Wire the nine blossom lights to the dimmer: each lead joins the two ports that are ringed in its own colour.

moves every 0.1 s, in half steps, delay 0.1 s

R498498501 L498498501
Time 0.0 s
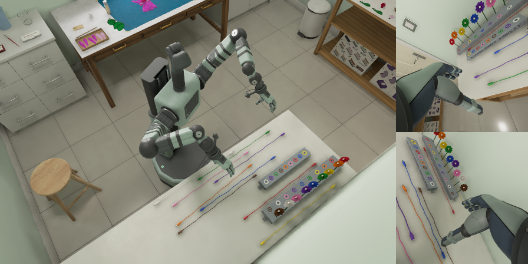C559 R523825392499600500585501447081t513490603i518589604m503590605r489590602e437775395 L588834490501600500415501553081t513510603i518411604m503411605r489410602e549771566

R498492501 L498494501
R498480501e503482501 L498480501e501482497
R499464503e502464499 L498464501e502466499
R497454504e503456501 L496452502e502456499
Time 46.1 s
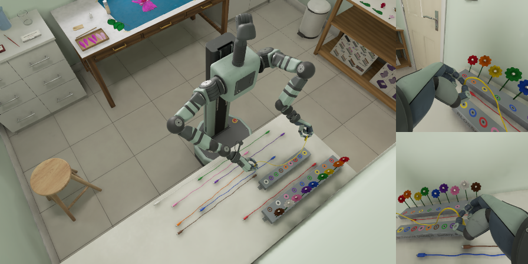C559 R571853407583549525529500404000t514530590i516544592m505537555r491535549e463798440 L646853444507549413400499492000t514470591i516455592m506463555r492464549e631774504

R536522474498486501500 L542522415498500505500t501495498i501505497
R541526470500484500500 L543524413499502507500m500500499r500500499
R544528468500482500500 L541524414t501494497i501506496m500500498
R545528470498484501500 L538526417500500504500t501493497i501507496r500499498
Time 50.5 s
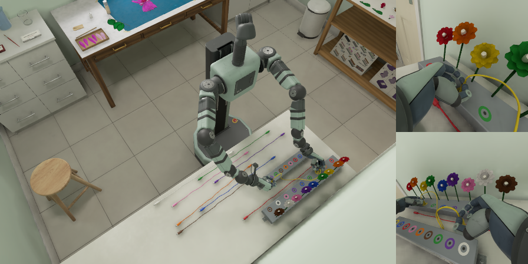C559 R594869391571550549557500418000t514530590i516544592m505537555r491535549e501807425 L663879406505547412401494491000t516469590i517456592m506462553r492464547e629808494

L488550511
L489548510
L491534509
L495520507
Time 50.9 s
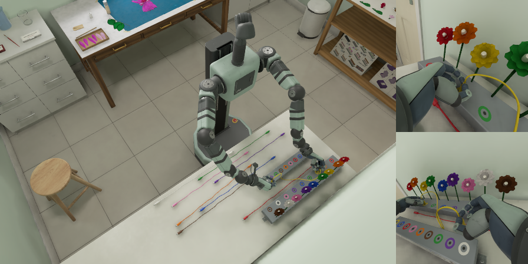C559 R593868391571550549557499418000t514530590i516544592m505537555r491535549e501807425 L663879406505547412401494491000t517469590i518455591m506462553r492464547e628810494

L497512506
L498504505
R499496503 L497504504
L499504503
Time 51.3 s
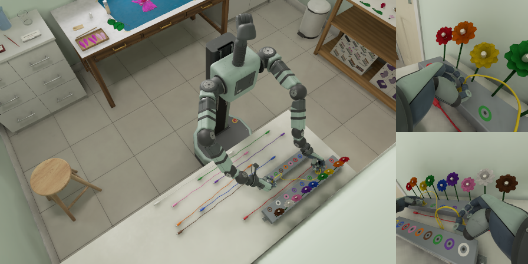C559 R594869390571550550557500418000t514530590i516544592m505537555r491535549e501807425 L663879406504549413401493492000t516469590i517455592m506462553r492464547e629807494

hold
hold
R513494516500504500500 L499502503
R527488531502508499500 L498500505t499497498i499503497m500501502r500500501
R543482548503514501500 L499498507t499504500i499495499m499502506r500501504
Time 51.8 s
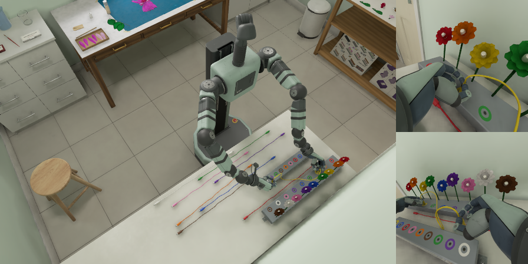C559 R595868391572550549556500417000t514530590i516544592m505537555r491535549e501806425 L663879406504549413401493492000t516469590i517455592m506462553r492464547e629807494

R555476557503516501500 L498494513t499509501i498489499m499501505r500500506
R559474566503518501500 L497484524t499509501i498488500m500501506r500501505
R562474567503520501500 L497468533m500500505r500501504
R563472569502518499500e537488501 L495452543i499497500r500501503e514440513
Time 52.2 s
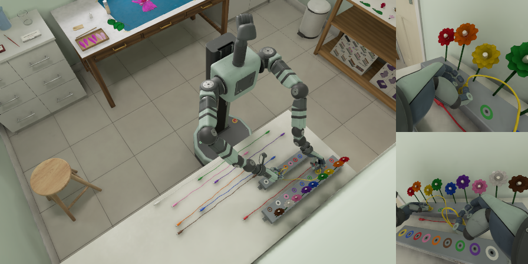C559 R606864403577549541546502411000t514530590i516544592m505537555r491535549e503800425 L662878408503550413401492492009t514476591i515446591m505464559r492465553e630804495

R562472567502518499500 L493438547t500500499
R562474567503520501500 L492430549500502500500i500501500
R562472567503520501500 L496432554500506500500
R563474569503520501500 L516456561500514500500
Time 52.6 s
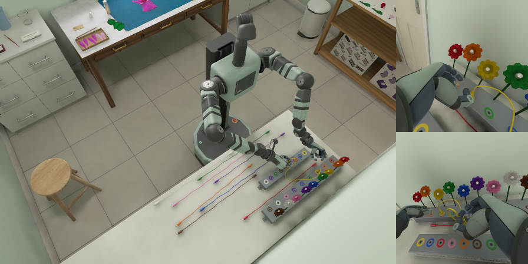C559 R620858417582549530533504406000t514530590i516544592m505537555r491535549e513796426 L661865418503549413401493493012t514478590i514443591m505464562r492466556e634788500

R564474566503520501500 L537482567499522498500
R563474564503518501500 L553500572499526498500
R560478564502518499500e578512525 L561510574499530498500
R556492552502516499500e575524527 L565512577499532498500
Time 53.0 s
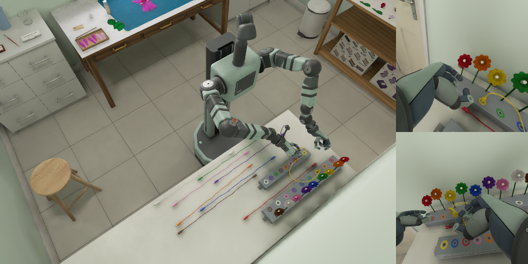C559 R634853431585549520519506402000t514530590i516544592m505537555r491535549e530792430 L668860432491549414400494507012t514478590i514443591m505464562r492466556e642776511

R551510537503514501500 L565512577496532497500
R543534518 L564512575496534497500
R536556504500504500500 L564514575498534496500
R530564498 L564512575498534496500
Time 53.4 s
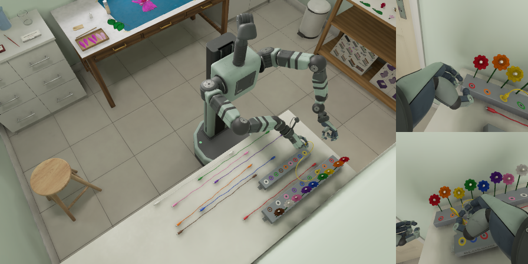C559 R646855439587548512509508401000t514530590i516544592m505537555r491535549e544798436 L682863449472549418405496530012t514478590i514443591m505464562r492466556e652780521

R523562497 L562512576498532496500
R517554498 L559512575498532496500
R512546501 L557512572497532499500
R505532502 L548510558499526498500
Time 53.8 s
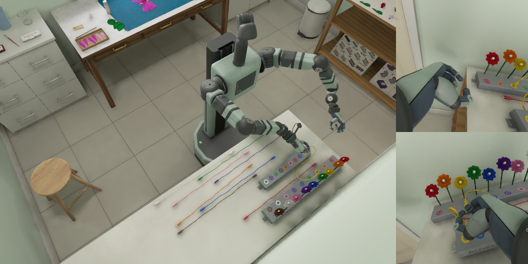C559 R652869439587548511508508401000t514530590i516544592m505537555r491535549e552806440 L697867466454550427415499553012t514478590i514443591m505464562r492466556e662794533

R500520500 L534506543499518498500
R497510499 L516498523499508498500
L502496508499502498500
R496498500
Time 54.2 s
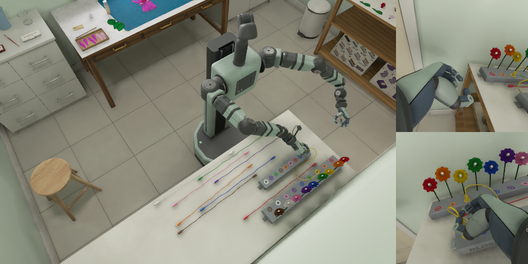C559 R653874439587548511508508401000t514530590i516544592m505537555r491535549e554810442 L705869476444550434424500565012t514478590i514443591m505464562r492466556e666808543

hold
hold
hold
L496496500
R496498500 L493496499
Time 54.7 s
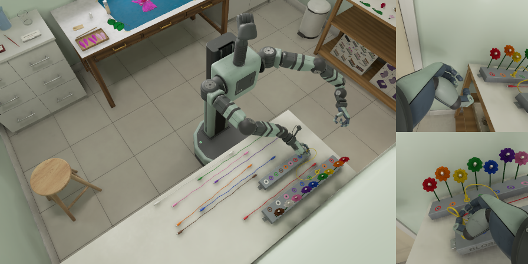C559 R653874439587548511508508401000t514530590i516544592m505537555r491535549e554810442 L705869476444550434424500565012t514478590i514443591m505464562r492466556e666809543

hold
hold
L496496500
hold
R496500502
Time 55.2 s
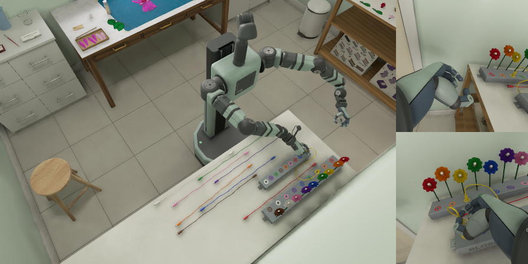C559 R653874439587548511508508401000t514530590i516544592m505537555r491535549e553810442 L704869476444550434424500565012t514478590i514443591m505464562r492466556e666808543

R494506505
R495512507
R497510506
R496506502
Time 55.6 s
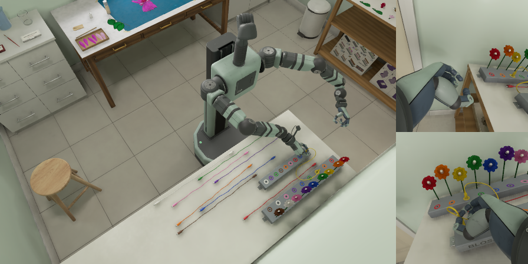C559 R653876440587548511508508401000t514530590i516544592m505537555r491535549e554811442 L704869476444550434424500565012t514478590i514443591m505464562r492466556e666808543

R496506500
R496504502
R497502504
hold
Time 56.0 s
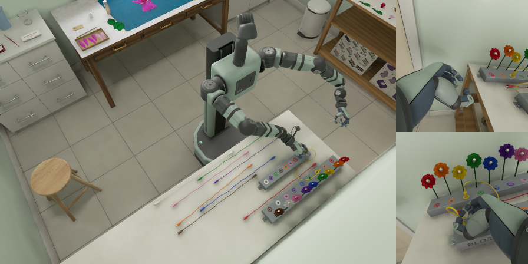C559 R653878440587548511508508401000t514530590i516544592m505537555r491535549e554812442 L704869476444550434424500565012t514478590i514443591m505464562r492466556e666808543

R494500501
R493502499
R495502496
R497502499r500500501
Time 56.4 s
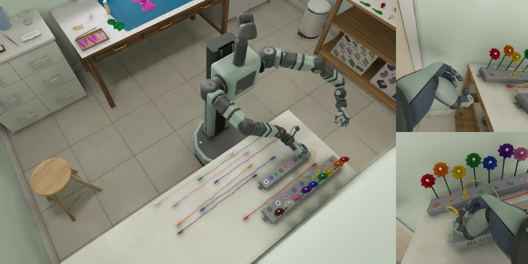C559 R652878440587548511508508401000t514530590i516544592m505537555r491535549e554812442 L704869476444550434424500565012t514478590i514443591m505464562r492466556e666808543

R497504504t501505498i501495497
R496506505m500500499r500500499
R495508503t500506497i501494496
R494508501m500500498r500501498
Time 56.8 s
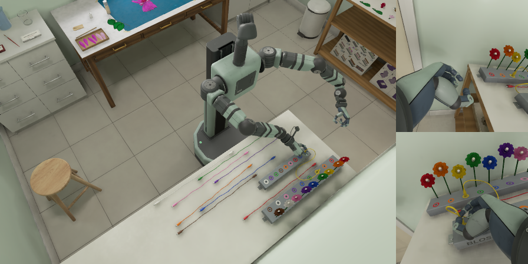C559 R652878440587548511508508401000t515530590i516544592m505537555r491535549e554812442 L704869476444550434424500565012t514478590i514443591m505464562r492466556e666808543

Rt500507497i501493496
Rr500501499
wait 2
R496504502
R498504501
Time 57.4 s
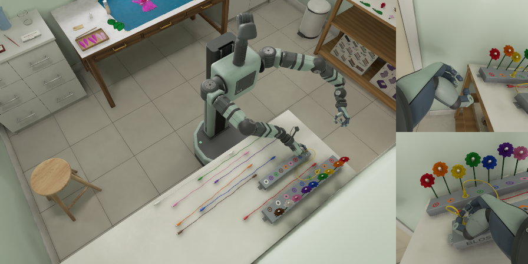C559 R652879440587548511508508401000t515530590i516544592m505537553r491536547e554812442 L704869476444550434424500565012t514478590i514443591m505464562r492466556e666808543

R498510501
R497518504
R494524505
R492528506
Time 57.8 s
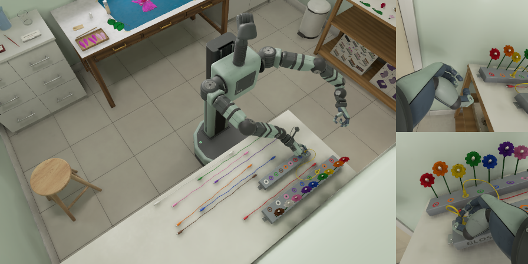C559 R652879440587548511508508401000t515530590i516544592m505537553r491536547e554813443 L704869476444550434424500565012t514478590i514443591m505464562r492466556e666808543

R492532506
R493534508
hold
hold
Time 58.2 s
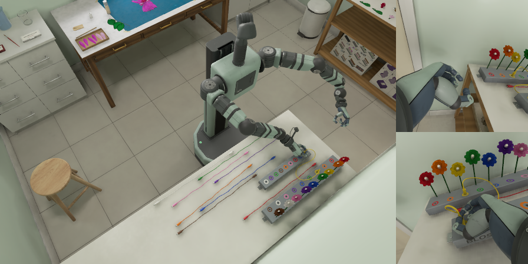C559 R652881440588546510508507401000t515530590i516543591m505537553r491536547e555814443 L704868476444550434424500565012t514478590i514443591m505464562r492466556e666808543

R494520505
R495510503
R494504501
R496500500
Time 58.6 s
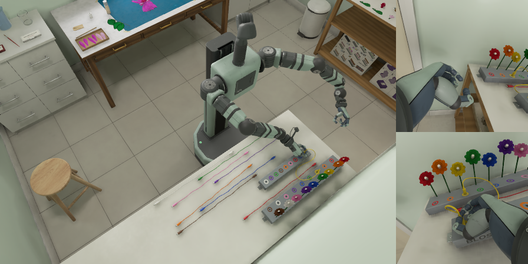C559 R652881440587548511508508401000t515530590i516543591m505537553r491536547e555814443 L704869476444550434424500565012t514478590i514443591m505464562r492466556e666809543

hold
hold
R497500499 L496476502
L498450501
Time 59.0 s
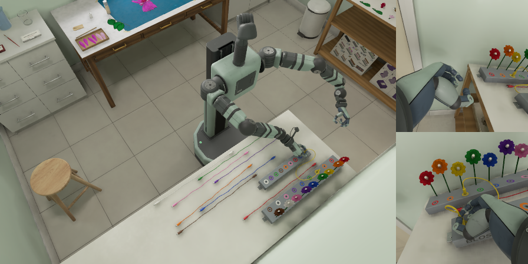C559 R652881440587548511508508401000t515530590i516544592m505537553r491536547e555813443 L704869476444550434424500565012t514478590i514443591m505464562r492466556e666808543

L497426499
L496408500
L496400500
L496404500
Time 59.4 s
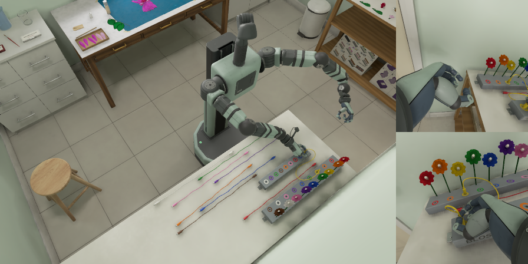C559 R652881440587548511508508401000t515530590i516543592m505537553r491536547e555813443 L705854476444550434424500565012t514478590i514443591m505464562r492466556e665794543

L496422500
L496442500
L497468499
hold
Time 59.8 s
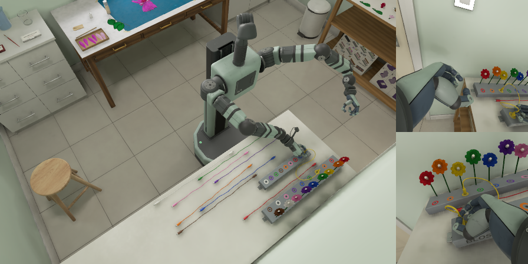C559 R652881440587548511508508401000t515530590i516543592m505537553r491536547e555813443 L704837476444550434424500565012t514478590i514443591m505464562r492466556e662781544

hold
hold
hold
hold
Le504502516
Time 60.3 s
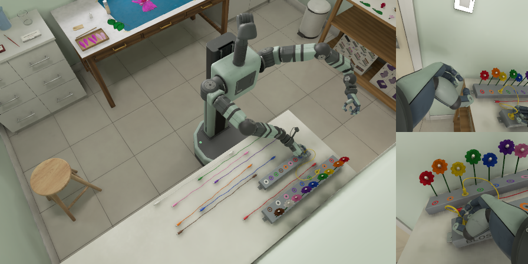C559 R652881440587548511508508401000t515530590i516543592m505537553r491536547e555813443 L704835476444550434424500565012t514478590i514443591m505464562r492466556e662781544

Le506500533
Le507502539
Le506504542
Le506506542
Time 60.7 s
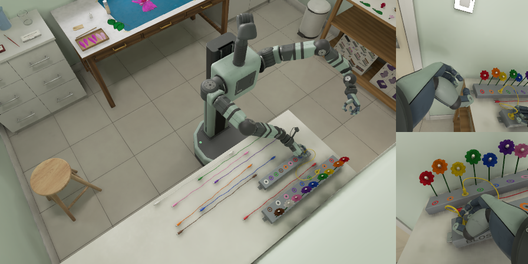C559 R652881440587548511508508401000t515530590i516543592m505537553r491536547e555813443 L705836476444550434424500565012t514478590i514443591m505464562r492466556e663780550

Le505508540
Le506512537
L496498500e507516539
Le507518535
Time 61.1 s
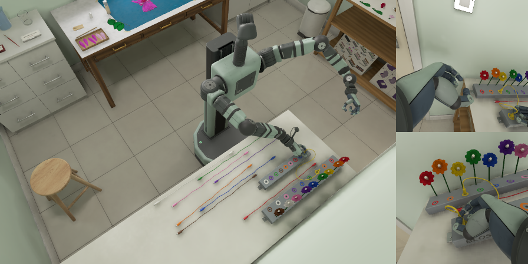C559 R652881440587548511508508401000t515530590i516543592m505537553r491536547e554813443 L704836476444550434424500565012t514478590i514443591m505464562r492466556e664781560

Le505520531
Le505524531
Le506526529
Le504526525
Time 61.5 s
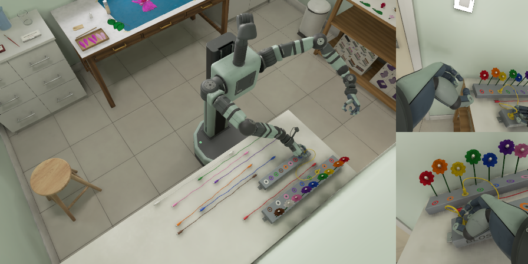C559 R652881440587548511508508401000t515530590i516543592m505537553r491536547e554813443 L704836476444550434424500565012t514478590i514443591m505464562r492466556e665785568

Le506528520
Le503528519
Le505528513
L496498500e504528512
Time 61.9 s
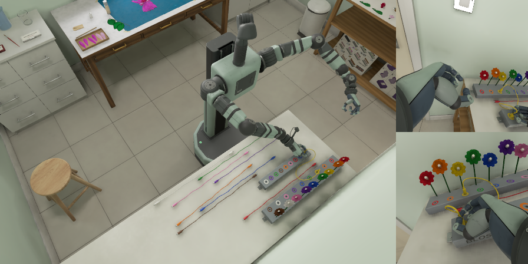C559 R652881440587548511508508401000t515530590i516543592m505537553r491536547e554813443 L704836476444550434424500565012t514478590i514443591m505464562r492466556e665790574

R497500499t500503498i500498497m500500501r500499501 L490500498503500496500e502510504
R496498500t500497500i499507499m500498503r500499504 L484502495507502492500
R493494499t500492502i499512500m500499505r500497506 L478502491510502488500
R487488498t499491502i498512500r500498506 L473506491512502485500
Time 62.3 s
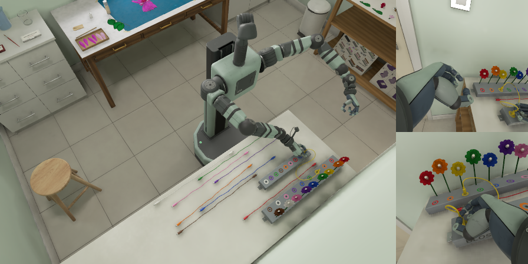C559 R652881440587549511508508401000t515529590i516547591m505536555r491535550e554813443 L703836475446554436424501565012t514478590i514443591m505464562r492466556e665792576

R478480498t500495500m500500505r500499504 L468506490516502483500
R467470501m500501505 L465508489518502482500
R459452503r500500501 L465510489519502481500
R456438507 L465510489518504479500
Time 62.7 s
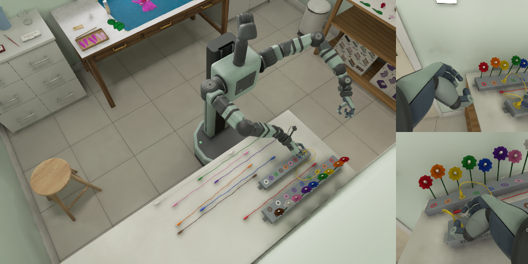C559 R647875440587548511508508401012t515522590i514557591m505536562r491534555e551810440 L696839473453568444425503567012t514478590i514443591m505464562r492466556e664787575

R456430511499500503500i500499500 L465508489517504480500
R455432510497498508500 L465508489518502482500
R449454493494496514500 L465510489518502482500
R442478471492494520500 L465510489517504480500
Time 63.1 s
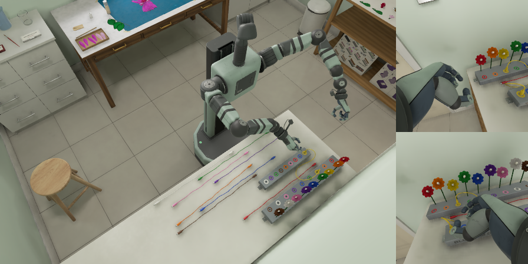C559 R637861441585552511509506401012t515522590i514557591m505537563r491533555e542801434 L690842471463582456427504569012t514478590i514443591m505464562r492466556e663781572

R438496454490492528500 L464510487518504479500
R433508445487492532500 L464510487518502479500
R431512441487492532500 L464510487518502482500
R431510441487492532500e454478490 L465510489518504482500
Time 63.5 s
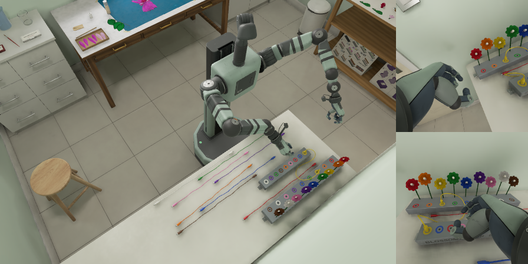C559 R623862430571570510514500401012t515522590i514557591m505537563r491533555e531793430 L683845468476592468430506571012t514478590i514443591m505464562r492466556e661773565

R431510441488492533500e455480492 L465510489517504480500
R431512441488492533500 L465512489517502480500
R433510440487492532500 L464512487518502482500
R433512440487492532500 L464512487518502482500
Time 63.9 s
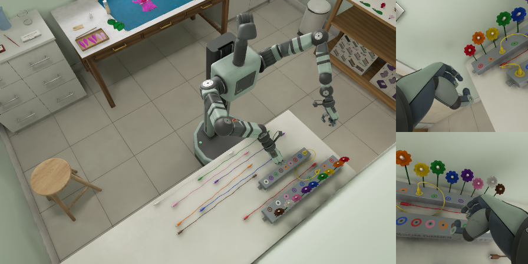C559 R607865417551586507521495402012t515522590i514557591m505537563r491533555e521788428 L676848466489598481432506573012t514478590i514443591m505464562r492466556e657767555

R433512440487492532500 L465512489518504479500
R432512443488492533500 L465512489518504479500
R432512443488492533500 L465510489518502482500
R434512442487492532500e481500498 L467512488518502482500
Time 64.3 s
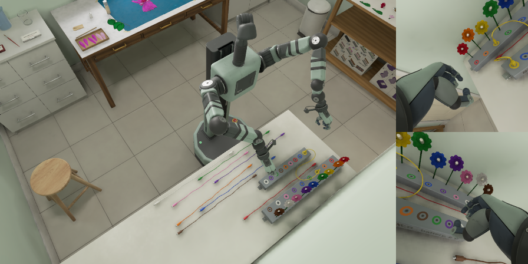C559 R592869403528596501529492405012t515522590i514557591m505537563r491533555e515784429 L669851463504600495435506576012t514478590i514443591m505464562r492466556e650761541

R434514442487492532500 L467512488517502480500
R434514442487492532500 L465512489517502480500
R434512442487492532500 L466514491518504482500
R435512444487492532500 L467512488518504482500
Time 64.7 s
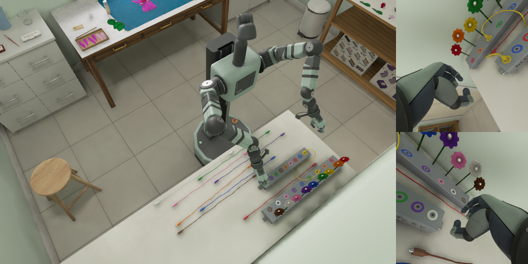C559 R576872389504600492538491408012t515522590i514557591m505537563r491533555e511783429 L662854461518598508437505578012t514478590i514443591m505464562r492466556e641759526

R435512444487492532500 L467512488517502480500
R435514444487492532500 L468514490518502479500
R433514445487492532500 L466514491519502481500
R433514445488492533500e506518495 L468514490518502482500
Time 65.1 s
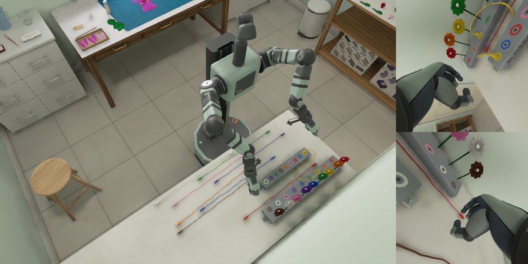C559 R561875376481597482546492411012t515522590i514557591m505537563r491533555e511783429 L655857458533592521440504580012t514478590i514443591m505464562r492466556e629760512

R436514446488492533500 L468514490517504480500e458534450
R436516446487492532500 L468514490517504480500
R437514445486490530500 L471514492516502483500
R439514448486492530500 L474512493514502484500e462536466
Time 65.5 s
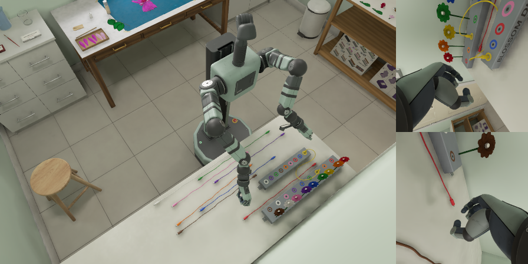C559 R546879362460587471553497415012t515522590i514557591m505537563r491533555e512786428 L648861456546583531442502581012t514478590i514443591m505464562r492466556e618766501

R449510459489494526500 L479508495511502487500e480534474
R466506473491496518500 L487506498509502491500e488528481
R485500488496498509500 L494504501
R495500498
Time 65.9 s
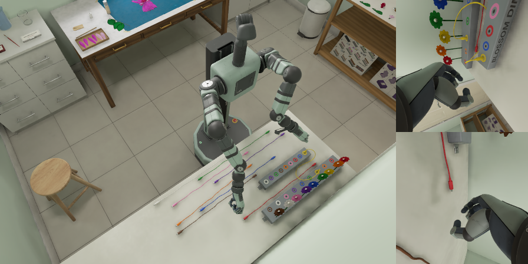C559 R535881353448577463557500418012t515522590i514557591m505537563r491533555e514790427 L644862454554576537443500582012t514478590i514443591m505464562r492466556e612773496

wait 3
L501498502
R502496504 L502498504
R503496505 L505498504
hold
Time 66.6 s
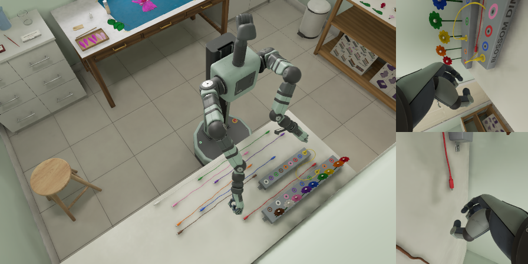C559 R535881353447577464557500418012t515522590i514557591m505537563r491533555e514791427 L644862454554576537443500582012t514478590i514443591m505464562r492466556e611773495

L502500504
hold
hold
B499498500
B493491500
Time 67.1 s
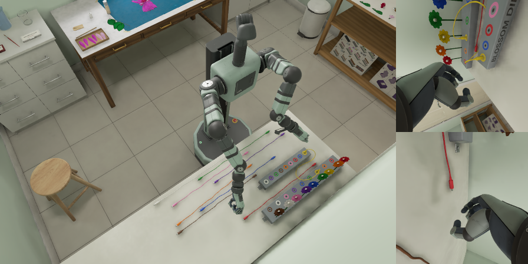C559 R535881353447577463557500418012t515522590i514557591m505537563r491533555e515791427 L645862455554576537443500582012t514478590i514443591m505464562r492466556e612773495

B485479500
R493498504 B477467500
B471459500
B468454499
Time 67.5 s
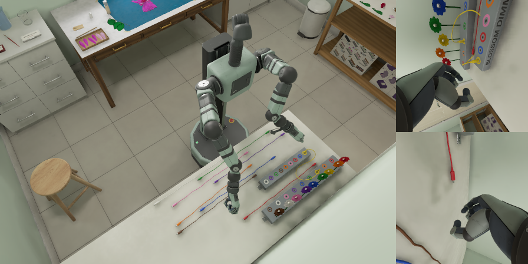C559 R527881354447576463557500418012t515522590i514557591m505537563r491533555e504790427 L636863455553576537443500582012t514478590i514443591m505464562r492466556e601773496

B467453499
B469456500
B474463500
B480472500
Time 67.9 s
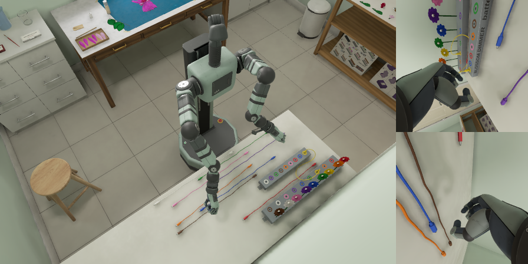C559 R499882354448577464557500418012t515522590i514557591m505537563r491533555e479791427 L609862455554576537443500582012t514478590i514443591m505464562r492466556e576773496

B488483500
hold
hold
hold
